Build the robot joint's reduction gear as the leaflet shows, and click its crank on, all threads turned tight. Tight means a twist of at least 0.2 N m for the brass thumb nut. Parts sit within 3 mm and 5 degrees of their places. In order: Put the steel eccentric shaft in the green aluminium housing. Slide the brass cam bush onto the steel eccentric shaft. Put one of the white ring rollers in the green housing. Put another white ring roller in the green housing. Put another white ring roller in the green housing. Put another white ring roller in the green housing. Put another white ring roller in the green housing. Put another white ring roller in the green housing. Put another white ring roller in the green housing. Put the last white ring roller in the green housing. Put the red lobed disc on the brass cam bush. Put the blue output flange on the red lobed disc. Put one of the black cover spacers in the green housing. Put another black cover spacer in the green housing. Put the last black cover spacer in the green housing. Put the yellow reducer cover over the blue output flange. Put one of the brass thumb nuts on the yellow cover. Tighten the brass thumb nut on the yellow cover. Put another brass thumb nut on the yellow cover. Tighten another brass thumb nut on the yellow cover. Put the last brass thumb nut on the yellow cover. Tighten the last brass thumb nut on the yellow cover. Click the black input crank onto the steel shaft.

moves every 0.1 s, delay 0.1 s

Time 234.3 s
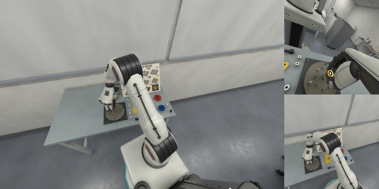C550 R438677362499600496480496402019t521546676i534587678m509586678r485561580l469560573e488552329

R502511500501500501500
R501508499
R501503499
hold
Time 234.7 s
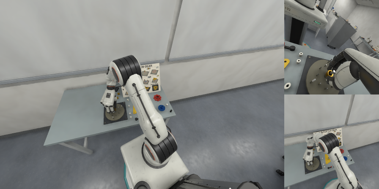C550 R439682362499600496480496402019t521546676i534587678m509586678r485561580l469560573e487554331

hold
R501502500
hold
R501502499
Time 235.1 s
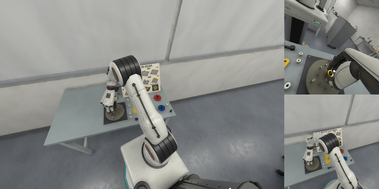C550 R439683362498600497480496402019t521547676i534587678m509586678r485561580l469560573e487554331

hold
hold
R501499500500500500500
hold
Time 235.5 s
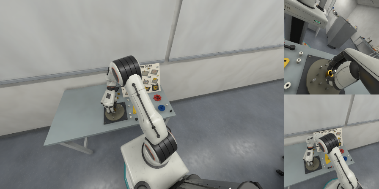C550 R439683362499600496480496402019t521546676i534587678m509586678r485561580l469560573e486555332

hold
R501505499
R501511499
R501509500
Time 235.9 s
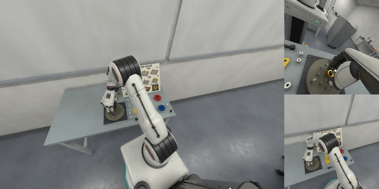C550 R439685362499600496480496402019t521546676i534587678m509586678r485561580l469560573e486556333

R501502500500500500500
hold
hold
hold
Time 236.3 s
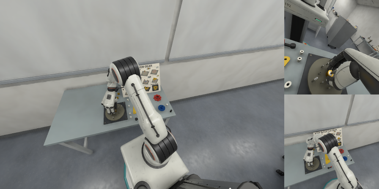C550 R439687362499600496480496402019t521546676i534587678m509586678r485561580l469560573e486556333

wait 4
Rt501505499i500497499m500498499
Rt501500500i500499500m500499500
Rt500499500i500501500m500501500
Rt500499500i500502500m500502500
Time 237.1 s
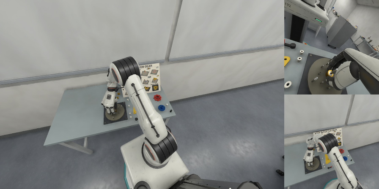C550 R439687362499600496480496402021t522545677i534588678m509587678r485561580l469560573e486556333

Rt500498500i500503500m500503500
Rt500498500i500503500m500503500
Rt500497500i500503500m500503500
Rm500503500r501497504l501497504
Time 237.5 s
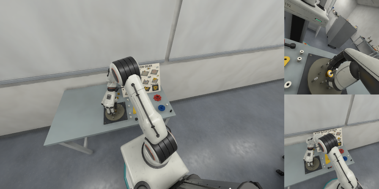C550 R439687362499600496480496402027t521543677i534591678m509590678r485561580l469560573e486556333

Rt500498500r501495506l500498504
Rr500498508l501498507
R501493499r500499505
R501483499r500500503
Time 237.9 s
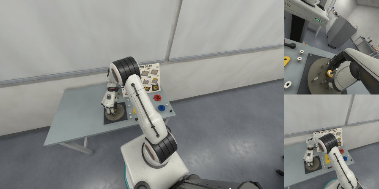C550 R439686362499600496480496402031t521541677i534592678m509593678r486557588l469557580e486556332

R501472500r500500503l500500502
R501463500r500500503l500500502
R506460502499499500500r500500503l500500502
R514461506499496500500r500500503l501500502
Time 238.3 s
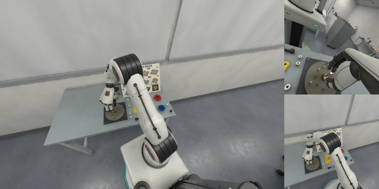C550 R440671363499600496480496402031t521540677i534592678m509593678r486557592l469556582e490549328

R524474512499493500500
R533493518499492499500l501499501
R539510521498492499500l500499501
R540519521498492499500
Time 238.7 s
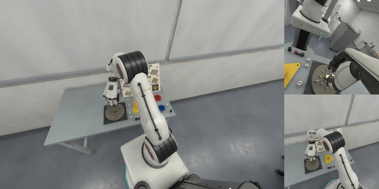C550 R452666370499600495491495401031t521540677i534592678m509593678r486557594l470556584e494549330

R537524518499492499500
R532527516500492499500
R526527513500493499500
R518526509501495499500
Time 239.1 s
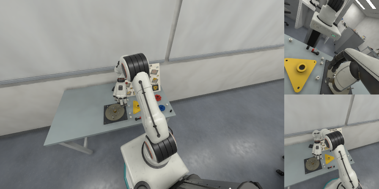C550 R465677377499600493502493400031t521540677i534592678m509593678r486557594l469555584e495556338

R511520504501496499500
R504509501
R501501500
hold
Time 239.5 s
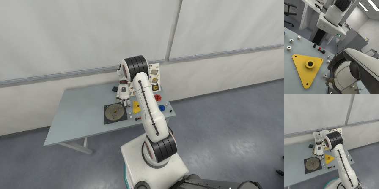C550 R468683378500600493506493400031t521540677i534592678m509593678r486557594l469555584e495558340

hold
R502507499
R503514498
R504516498
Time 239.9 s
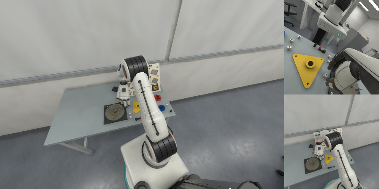C550 R469686378501600493506493400031t521540677i534592678m509593678r486557594l469555584e495560341

R504513498
R503510498
R501508499
R500504500
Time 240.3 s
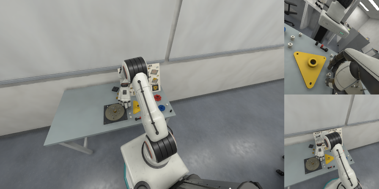C550 R469690378501600493506493400031t521540677i534592678m509593678r486557594l469555584e494561342

hold
R501499499
hold
Rt500503500i500497500m500497500
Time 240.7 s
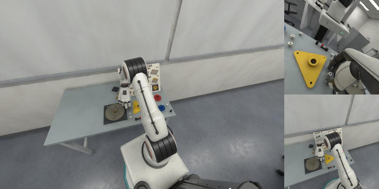C550 R469691378501600493506493400031t521540677i534592678m509593678r486557594l469555584e494562343

Rt500506500i500495500m500495500
Ri500495500m500495500
Rt500505500i500495500m500494500
Rt500505500i500495500m500495500
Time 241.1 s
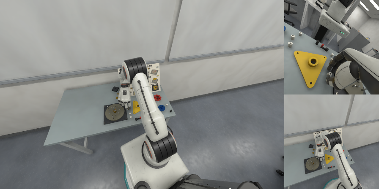C550 R469691378501600493506493400019t522547677i534586678m509587678r486557594l469555584e494562343

Rt500505500i500495500m500494500
Rt500505500i500494500m500494500
Rt500505500i500494500m500494500
Rt500502500i499494500m500494500
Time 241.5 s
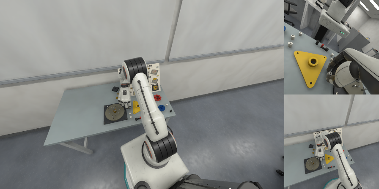C550 R469691378501600493506493400008t522551677i534580678m509580678r486557594l469555584e494562343

Rt500503499i499498499m499498499
Rt500508497i499498498m499498498r500501497l501500498
Rt501512496i499497498m499497497r500500496l501501496
R500498499r500500496
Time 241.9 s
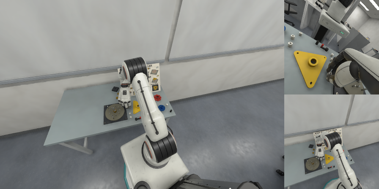C550 R469691378501600493506493400004t522553676i534579678m509579678r486557592l470556583e494562343

R498490498i499495498m500496498r500500496l501501496
R495480496r500500496l501501497
R488470491r500501496l501501497
R481464486r500501496l500501497
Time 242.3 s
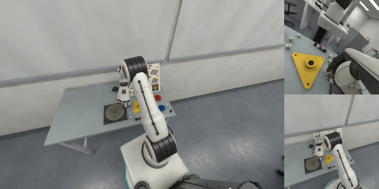C550 R466684376500600494506494400003t522554676i534579678m508578677r486557586l470557578e494557339

R475462483
R472466481r499501496l500501497
R470485480498500500500
R473507482r499501497l500501497
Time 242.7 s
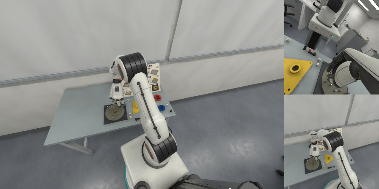C550 R456671369501600494506494400003t522555676i534579678m508578677r486558582l470559574e493551332

R482523488
R493527494r500502498
R500518498
hold
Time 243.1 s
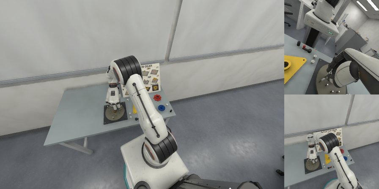C550 R450680365502600492506492400003t522555676i534579678m508578677r486560580l469559572e487555333

hold
R501501500
R501503500500500501500
R501505500
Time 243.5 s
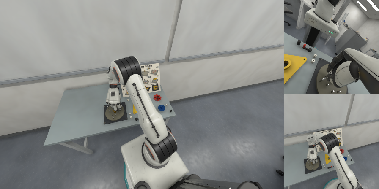C550 R450681365500600493506493400003t522555676i534579678m508578677r486560579l469559572e487556334

R501506500
hold
hold
R501501499
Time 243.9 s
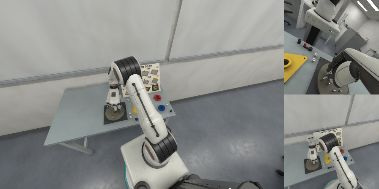C550 R450683365500600492506492400002t522555676i534579678m508578677r486560579l469559572e487557334

hold
R501500499
R501496500
R501493499
